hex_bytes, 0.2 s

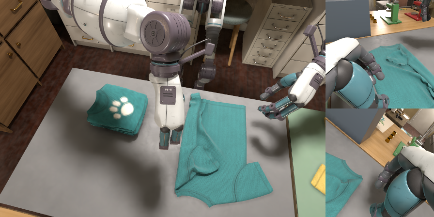R 21 507 226, -1 100 -1, -4 -1 -100, 34, tips 22 31 153, 30 85 155, 6 86 154. L 335 560 345, -52 85 10, 28 6 96, 32, tips 21 -32 153, 30 -85 155, 5 -84 155. Base. Camera 694, 0 87 50, 100 0 0

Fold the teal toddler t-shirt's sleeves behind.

8406AD82F800800800BA18017E980680081080680080080071973B7618127A87FABA2800800800800800800800800800800800800
